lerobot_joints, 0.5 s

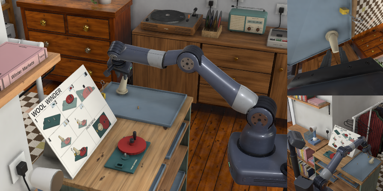R joints 16 63 24 -31 83 93, 687 -297 120, 1 -53 -85, 95 -25 17, 27. Torso joints 439. Base. Camera 389 1437 1039, 10 -86 -51, -99 -11 -1
{"j1.pos": 15.9, "j2.pos": 63.2, "j3.pos": 24.3, "j4.pos": -30.9, "j5.pos": 83.1, "j6.pos": 93.0, "grip.pos": 24, "t1.pos": 438.9, "forward.pos": 0.0, "left.pos": 0.0, "turn_left.pos": 0.0}

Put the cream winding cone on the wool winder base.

{"j1.pos": 16.1, "j2.pos": 63.9, "j3.pos": 24.3, "j4.pos": -31.9, "j5.pos": 82.2, "j6.pos": 93.3, "grip.pos": 24, "t1.pos": 438.9, "forward.pos": 0.0, "left.pos": -0.1, "turn_left.pos": 0.0}
